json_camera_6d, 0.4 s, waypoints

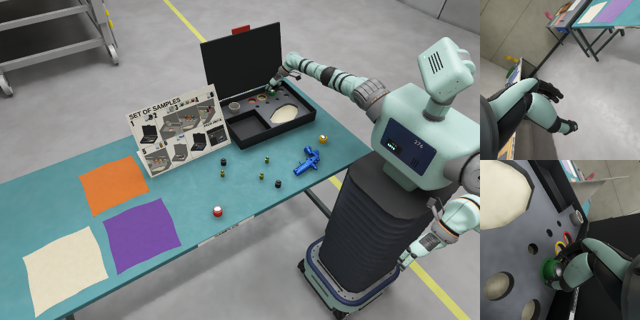R 180 -379 1847, -10 52 85, -87 36 -32, 32, tips 13 16 104, 18 61 105, 3 62 105. L 469 275 925, 0 66 75, 85 -39 34, 50, tips 13 -8 105, 18 -71 105, 4 -71 105. Base. Camera 1180, 0 -66 -75
{"right": {"position": [0.180, -0.379, 1.847], "rotation": [0.478, 0.774, -0.416, -0.873, 0.364, -0.325], "gripper": 0.032, "thumb": [0.013, 0.016, 0.104], "index": [0.018, 0.061, 0.105], "middle": [0.003, 0.062, 0.105]}, "left": {"position": [0.469, 0.275, 0.925], "rotation": [-0.522, -0.636, 0.569, 0.853, -0.392, 0.345], "gripper": 0.050, "thumb": [0.013, -0.008, 0.105], "index": [0.018, -0.071, 0.105], "middle": [0.004, -0.071, 0.105]}, "base": [0.000, 0.000, 0.000]}

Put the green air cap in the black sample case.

{"right": {"position": [0.180, -0.379, 1.847], "rotation": [0.477, 0.774, -0.416, -0.873, 0.363, -0.325], "gripper": 0.031, "thumb": [0.013, 0.015, 0.104], "index": [0.018, 0.062, 0.105], "middle": [0.003, 0.063, 0.105]}, "left": {"position": [0.470, 0.275, 0.925], "rotation": [-0.522, -0.637, 0.568, 0.853, -0.392, 0.344], "gripper": 0.050, "thumb": [0.013, -0.008, 0.105], "index": [0.018, -0.070, 0.105], "middle": [0.004, -0.071, 0.105]}, "base": [0.000, 0.000, 0.000]}
